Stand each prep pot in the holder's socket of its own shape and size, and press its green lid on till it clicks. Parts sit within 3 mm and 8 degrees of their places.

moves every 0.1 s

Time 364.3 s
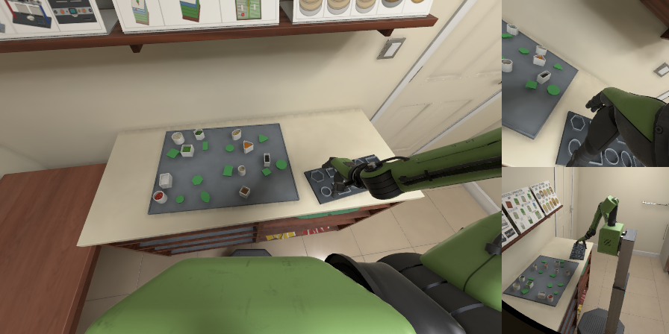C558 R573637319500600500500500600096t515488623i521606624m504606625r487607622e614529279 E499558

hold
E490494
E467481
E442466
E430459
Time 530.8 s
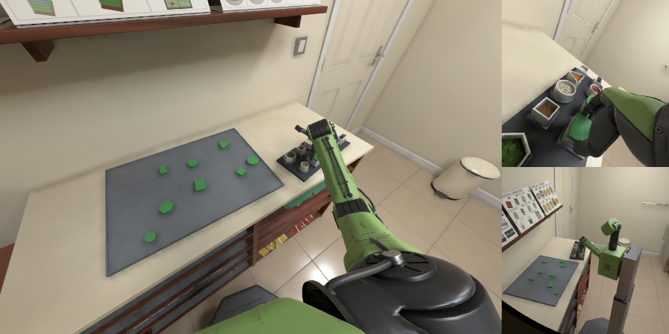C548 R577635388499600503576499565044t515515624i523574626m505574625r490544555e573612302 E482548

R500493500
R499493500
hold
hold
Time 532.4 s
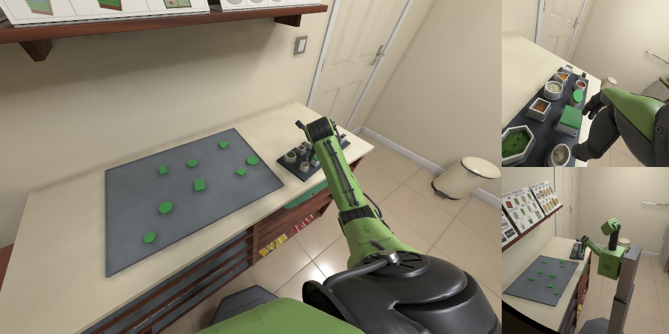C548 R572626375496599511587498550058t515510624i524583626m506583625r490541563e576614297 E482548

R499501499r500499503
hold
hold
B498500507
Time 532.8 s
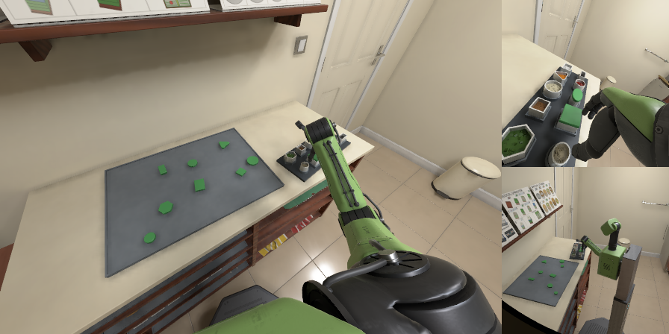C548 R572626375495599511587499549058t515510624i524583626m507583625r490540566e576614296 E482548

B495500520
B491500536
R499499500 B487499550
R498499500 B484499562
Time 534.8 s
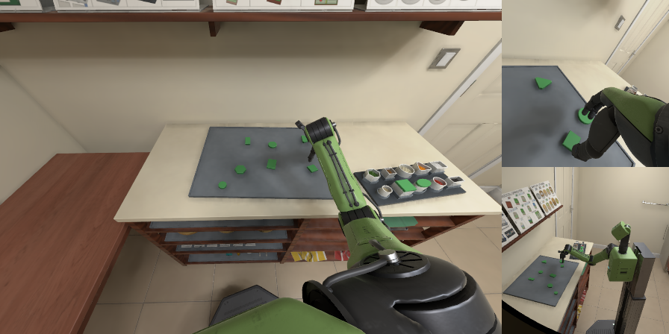C548 R572627375495599511587499549057t515511624i524583626m507583625r490540566e576615296 E482548

R501536499
R500531500501499501500
R500519500
R499506500500499500500
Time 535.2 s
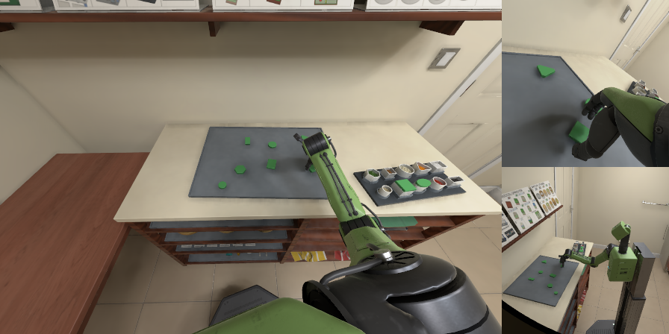C548 R572639375494599511586500550056t515511624i524582626m507582625r490540566e576618290 E482548

hold
hold
R500500500
hold
R500504500t500505500i500495500m500495500
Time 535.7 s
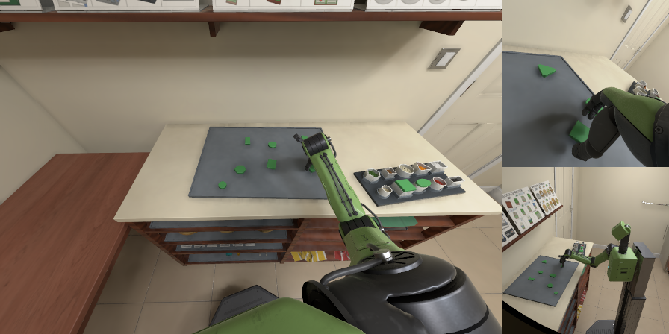C548 R572640375494599511586500551056t515511624i524582626m507582625r490540566e576618291 E482548

R500511500
R500514500501499501500t500505500i500495500m500495500
R500509500t500504500i500495500m500495500
Rt500504500i500495500m500495500
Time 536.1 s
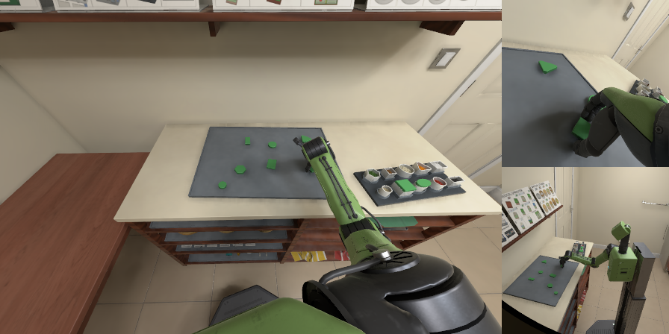C548 R572644375493599512586500552044t515517624i524576626m507576625r490540566e576620289 E482548

Rt500504500i500494500m500495500
Rt500504500i500494500m500495500
Rt500504500i500494500m500495500
Rt500504500i500494500m500495500
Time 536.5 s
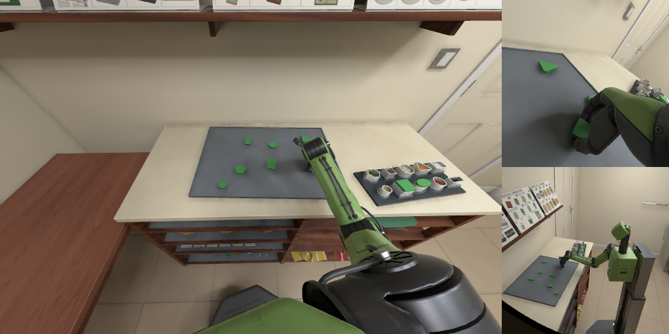C548 R572644375493599512586500552034t515520624i524570626m507570625r490540566e576620289 E482548

Rt500499500i500499500m500495500
Rt500502500i500498500m500499500
Rt501515497i499492498m499495498r500500498
R500493500500501500500t502528493i498487496m499491496r500500497
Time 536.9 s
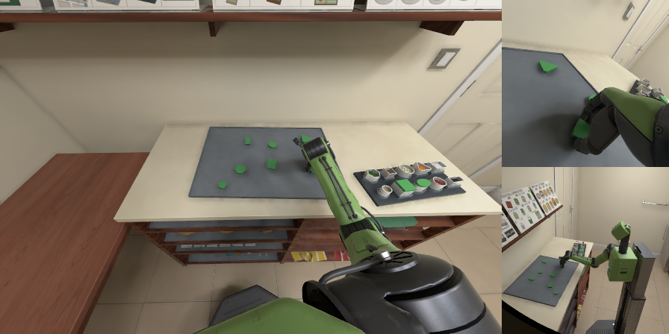C548 R572644375493599512586500552032t515521625i524568626m506567625r490540566e576620289 E482548

R500480500500501499500t503534488i498483494m499486493r500500497
R500467505r500500497
R500458514499498498500t504533488i498482494m500485494r500500497
R501462527499495499500t504533489r500500497
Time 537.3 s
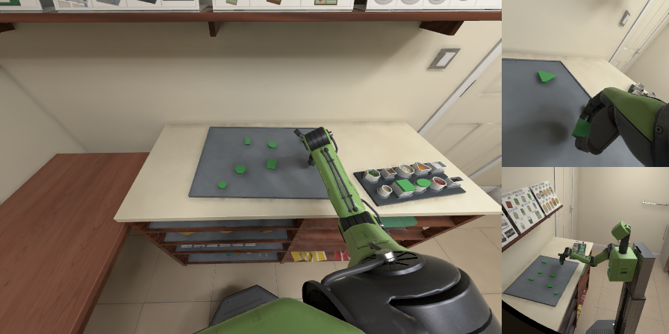C548 R572632378494599512586499552029t515523624i524567626m506567625r490540562e575616295 E482548

R503476541499492500500m499484494r500500497
R504490547500491501500
R504497546501491501500r500501497
R502500533501493501500
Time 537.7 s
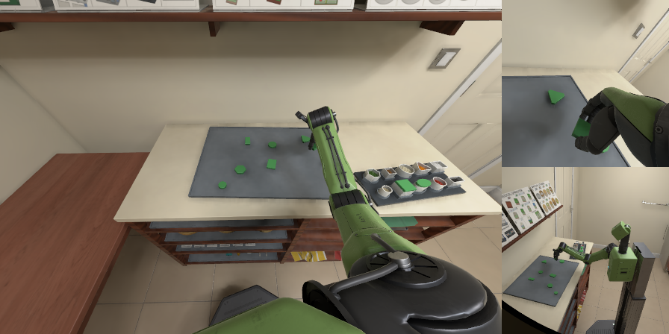C548 R573626395492599510579500561029t515523624i525567625m506567625r490541558e569608307 E482548

R501500516
Rr500501499
hold
hold
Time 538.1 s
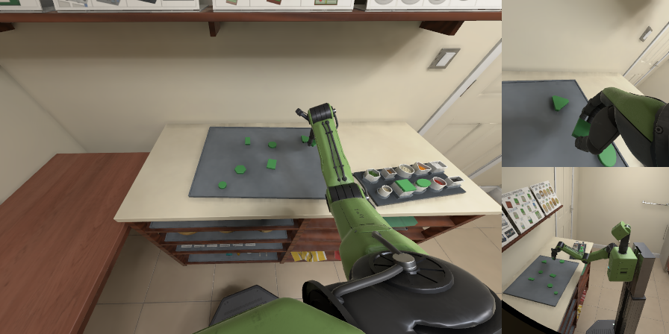C548 R574626399492599510577500564029t515523624i525567625m506567625r490542556e567606310 E482548

Rt505533488r499501499
hold
R500500500
hold
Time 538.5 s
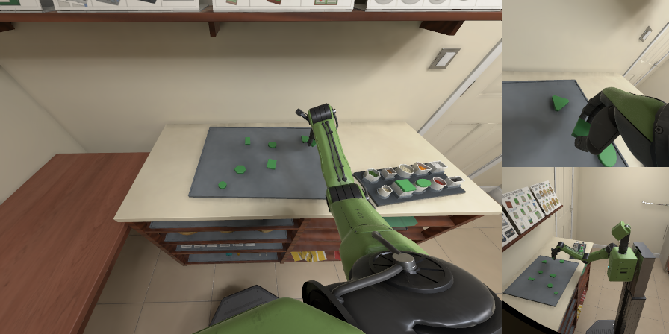C548 R574626399492599510577500564029t515523624i525567626m506566625r489543556e568606309 E482548

hold
B501500497
R499500500 B504500486
B509500470
R501501500 B513499454
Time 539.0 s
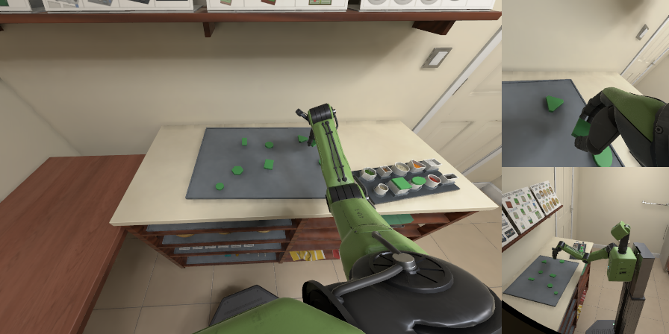C548 R574626399492599510577500564029t515523624i525567626m506566625r489543556e569606309 E482548

B517499441
R502500500 B520499432
B522499426
B522498424
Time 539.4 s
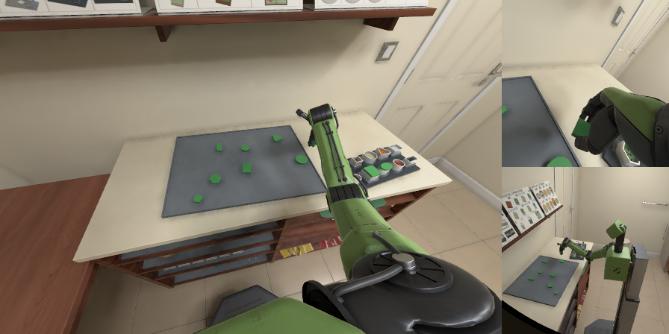C548 R574626399492599510577500563029t515523624i525567626m506566625r489543556e568606309 E482548

R500500500 B521498426
B519499433
B517499442
B514499454
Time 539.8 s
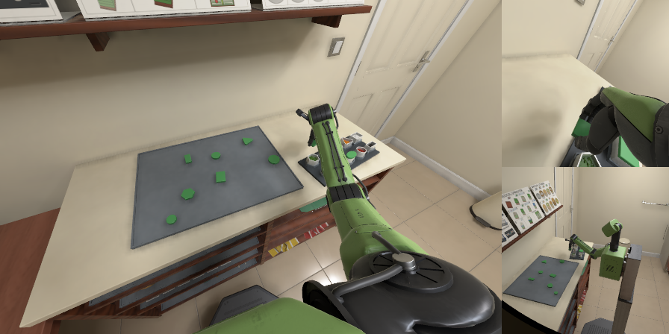C548 R574626399492599510577500563029t515523624i525567626m506566625r489543556e568606309 E482548

B510499468
R499500500 B505500485
R498499500
R498499499
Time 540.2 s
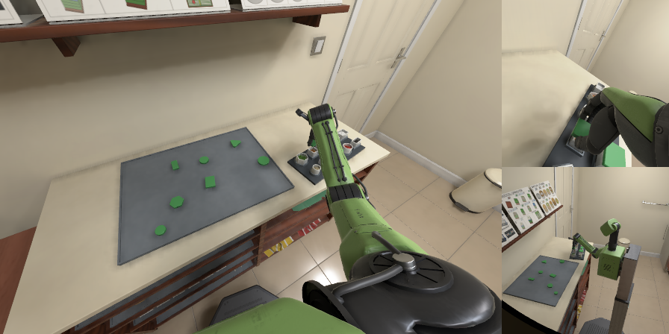C548 R574626399492599510577500564029t515523624i525567626m506566625r489543556e567606309 E482548

hold
hold
hold
hold
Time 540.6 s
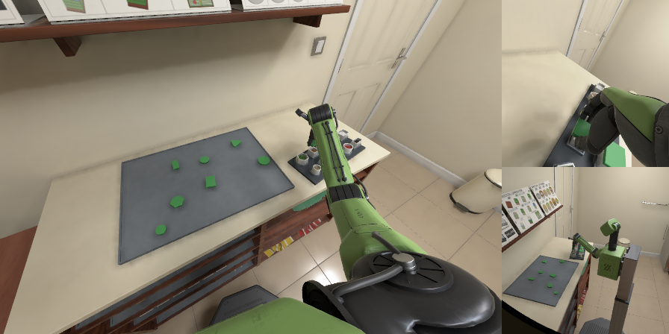C548 R574626399492599510577500564029t515523624i525567626m506566625r489543556e567606309 E482548

hold
R505504499500502500500
R510508498500503500500
R511511497500503500500
R508511498500503500500
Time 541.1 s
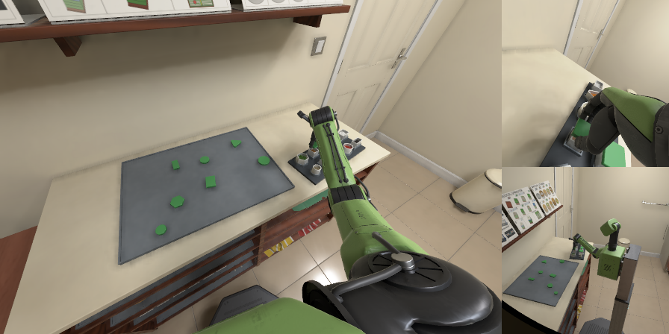C548 R576628399492599510579500561029t515523624i525567626m506566625r489543556e569606308 E482548

R504511499i497481494
R501510499
R499510499
R500510500
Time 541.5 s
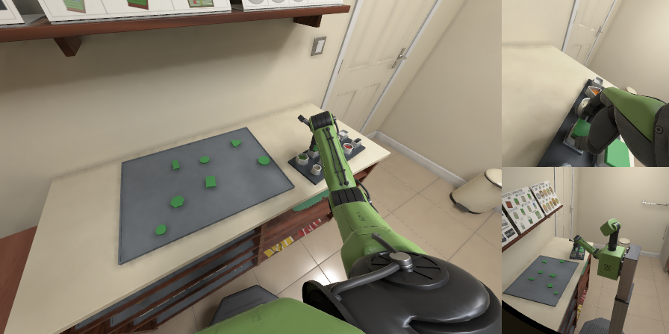C548 R578633398492599511580500560029t515523624i525567626m506566625r489543556e569608307 E482548

R500513500
R500514500500500500500
R499513500
R500511500
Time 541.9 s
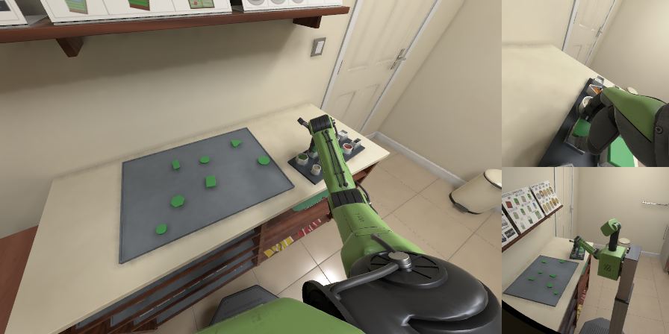C548 R578635399492599512580499560029t515523624i524567626m506566625r489543556e569609308 E482548

R500502500
R500493500
R500492500
hold
